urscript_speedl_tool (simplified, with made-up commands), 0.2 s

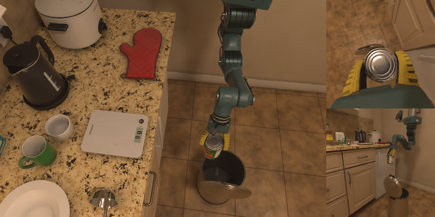R 171 970 398, -11 90 -42, -97 0 25, 71. Base. Camera 1760, -3 86 51, 100 3 0

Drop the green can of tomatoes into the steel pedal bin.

speedl(in_tool([-0.184, -0.085, 0.202, 0.06, -0.04, -0.13]), a=5)
rq_move(85)
set_base([0.000, 0.000, 0.00])
